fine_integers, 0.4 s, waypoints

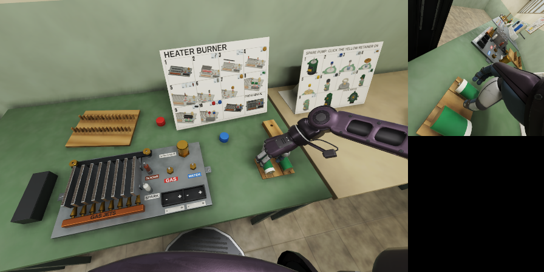R 386 -205 46, 0 0 -100, -25 97 0, 46, tips 13 10 105, 20 68 105, 5 69 105, -8 34 56, -18 33 50. Base. Camera 124 2 531, 59 4 -81, 6 -100 0
38620,-20457,4612,3969,-31131,47,4594,1295,993,10475,1978,6821,10549,481,6872,10537,-795,3351,5578,-1821,3302,4971,0,0,0

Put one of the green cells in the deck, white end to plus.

38636,-20553,2929,3964,-31146,41,4611,1267,950,10470,1999,6833,10549,482,6915,10530,-797,3344,5579,-1769,3273,4905,-10,-14,-2
